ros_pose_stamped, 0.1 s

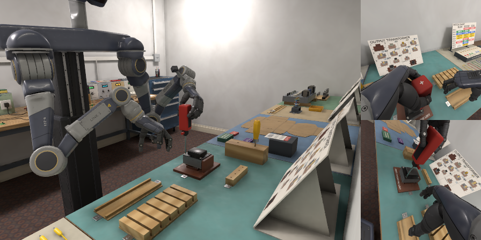R 329 75 143, -1 0 -100, 71 71 0, 88, tips 15 -5 124, 24 98 125, 6 99 126, -10 41 66, -21 39 59. L 364 235 249, -3 -59 -80, -99 12 -4, 35, tips 22 -19 125, 21 -71 125, 5 -68 124, -12 -64 120, -28 -66 109. Base. Camera 934 -541 479, -59 77 -25, 79 61 -2
right_pose: {position: {x: 0.3294, y: 0.0753, z: 0.1428}, orientation: {x: -0.383, y: -0.924, z: 0.001, w: 0.004}}
right_gripper: {position: 0.0879}
right_thumb: {thumb_x: 0.0146, thumb_y: -0.0046, thumb_z: 0.1244}
right_index: {index_x: 0.0238, index_y: 0.0979, index_z: 0.1254}
right_middle: {middle_x: 0.0060, middle_y: 0.0987, middle_z: 0.1257}
right_ring: {ring_x: -0.0099, ring_y: 0.0406, ring_z: 0.0657}
right_little: {little_x: -0.0214, little_y: 0.0388, little_z: 0.0591}
left_pose: {position: {x: 0.3636, y: 0.2347, z: 0.2495}, orientation: {x: 0.626, y: -0.715, z: 0.223, w: 0.219}}
left_gripper: {position: 0.0354}
left_thumb: {thumb_x: 0.0218, thumb_y: -0.0191, thumb_z: 0.1246}
left_index: {index_x: 0.0211, index_y: -0.0713, index_z: 0.1252}
left_middle: {middle_x: 0.0046, middle_y: -0.0678, middle_z: 0.1239}
left_ring: {ring_x: -0.0122, ring_y: -0.0643, ring_z: 0.1199}
left_little: {little_x: -0.0277, little_y: -0.0658, little_z: 0.1091}
base: {forward: 0.0000, left: 0.0000, turn_left: 0.000}

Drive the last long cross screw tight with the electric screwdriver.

right_pose: {position: {x: 0.3298, y: 0.0758, z: 0.1427}, orientation: {x: -0.383, y: -0.924, z: 0.001, w: 0.004}}
right_gripper: {position: 0.0880}
right_thumb: {thumb_x: 0.0147, thumb_y: -0.0052, thumb_z: 0.1244}
right_index: {index_x: 0.0238, index_y: 0.0977, index_z: 0.1254}
right_middle: {middle_x: 0.0059, middle_y: 0.0985, middle_z: 0.1257}
right_ring: {ring_x: -0.0100, ring_y: 0.0407, ring_z: 0.0657}
right_little: {little_x: -0.0208, little_y: 0.0389, little_z: 0.0587}
left_pose: {position: {x: 0.3619, y: 0.2338, z: 0.2484}, orientation: {x: 0.617, y: -0.723, z: 0.215, w: 0.225}}
left_gripper: {position: 0.0205}
left_thumb: {thumb_x: 0.0091, thumb_y: -0.0532, thumb_z: 0.1127}
left_index: {index_x: 0.0212, index_y: -0.0508, index_z: 0.1201}
left_middle: {middle_x: 0.0045, middle_y: -0.0594, middle_z: 0.1213}
left_ring: {ring_x: -0.0115, ring_y: -0.0627, ring_z: 0.1194}
left_little: {little_x: -0.0275, little_y: -0.0665, little_z: 0.1091}
base: {forward: 0.0001, left: 0.0000, turn_left: 0.000}
